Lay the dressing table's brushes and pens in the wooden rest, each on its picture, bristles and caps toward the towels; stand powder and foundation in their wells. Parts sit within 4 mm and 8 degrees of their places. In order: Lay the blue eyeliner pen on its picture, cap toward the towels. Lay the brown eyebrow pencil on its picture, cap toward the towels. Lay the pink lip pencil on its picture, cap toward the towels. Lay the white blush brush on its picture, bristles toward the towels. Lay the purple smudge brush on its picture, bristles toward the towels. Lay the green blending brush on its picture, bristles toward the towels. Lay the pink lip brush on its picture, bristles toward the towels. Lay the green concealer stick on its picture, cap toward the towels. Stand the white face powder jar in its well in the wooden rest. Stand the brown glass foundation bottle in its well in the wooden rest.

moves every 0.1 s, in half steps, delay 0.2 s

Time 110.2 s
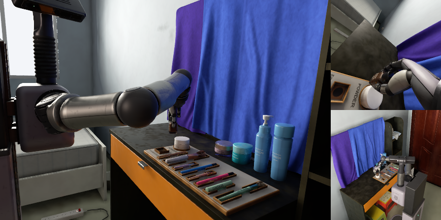C510 R506551458501600500483500599028t513518605i521558606m505559605r492536547e484521368

R474538465499468503500
R485530484498482501500
R493520494
hold
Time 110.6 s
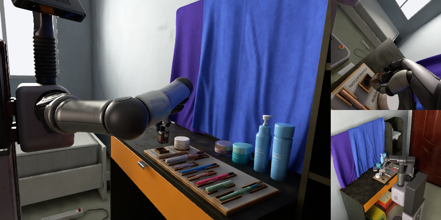C510 R498558446500600501450499586028t513518605i521558606m505559605r492536547e480525361

hold
hold
hold
R499500503500502500500
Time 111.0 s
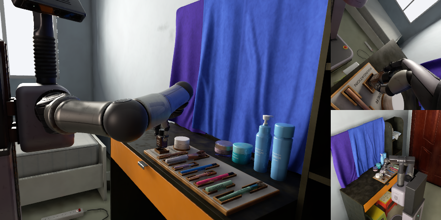C510 R497560445500600500447500585028t513518605i521558606m505559605r492536547e480526361

R499502503500504500500
R498506501
R498508501
R498510501
R498512501
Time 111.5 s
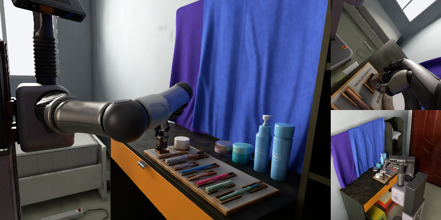C510 R497561445500600500448500586028t513518605i521558606m505559605r492536547e480526361

R498512501
R498512501
R498510501
hold
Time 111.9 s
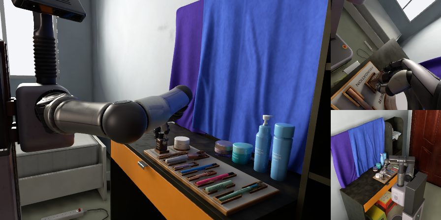C510 R497564445500600500448500586028t513518605i521558606m505559605r492536547e479526361

R501504502
hold
hold
R498500501t502509498
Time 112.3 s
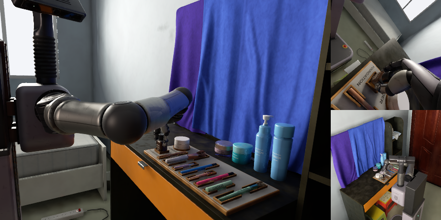C510 R497565445500600500448500586028t513518605i521558606m505559605r492536547e479527360

Rt501504499i499497499m500498499
Rt499500500i500501500m500501500
Rt500499500i500502500m500502500
Rt500497500i500503500m500503500
Rt500496500i500504500m500504500
Rt500494500i500508500m500506500r500499502
Rt500496500i500506500m500505500r500499504
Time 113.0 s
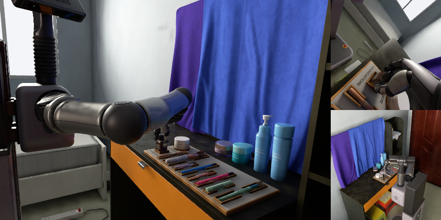C510 R497565445500600500448500586033t513516605i520561606m505561605r492536547e479527360

Rt500498500r500498505
Rr500499505
Rr500500504
R499476503r500500503
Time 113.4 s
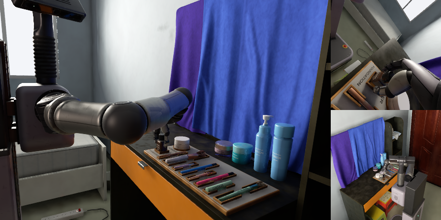C510 R497565445500600500448500586043t512511605i520567606m505567605r492534551e479527360

R499438503
R499400503
R498376501
R498368501e510468522
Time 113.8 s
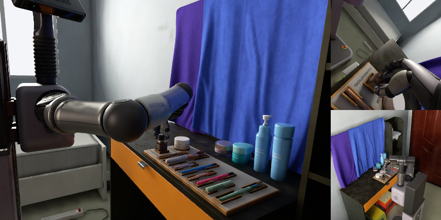C510 R497559445500600500448500586044t512511605i520567606m505567605r492534555e480526361

R498368501500502500500e512468527
R500386496498508501500e508472521
R503412486500518500500e498476505
R510444469500538500500
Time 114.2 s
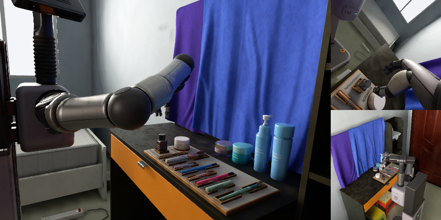C510 R497536445500600500449500586044t512511605i520568606m505567605r492534555e481520364

R518472451500562500500
R525492431500586500500
R531498418500604500500
R533500413500612500500
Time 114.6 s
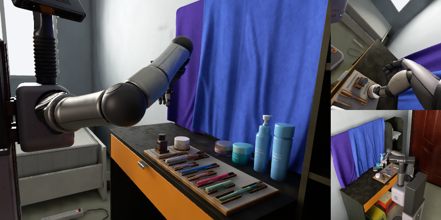C510 R499527439500600500473500596044t512511605i520568606m505567605r492534555e479518362

R533498411500612500500
R528500421500600500500
R525498435500584500500
R518498457500558500500
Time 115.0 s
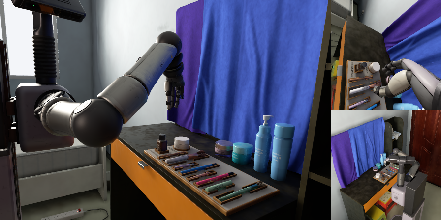C510 R505527423500600500538500592044t512511605i520568606m505567605r492534555e469525350

R510498475500536500500
hold
hold
hold
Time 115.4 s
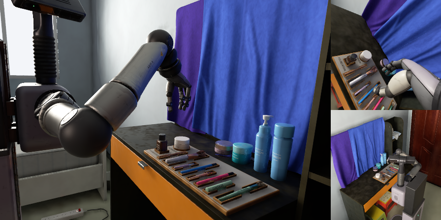C510 R508527415500600501567500574044t512511605i520568606m505567605r492534555e465529346

R501500502498500501500
hold
hold
R498498501
hold
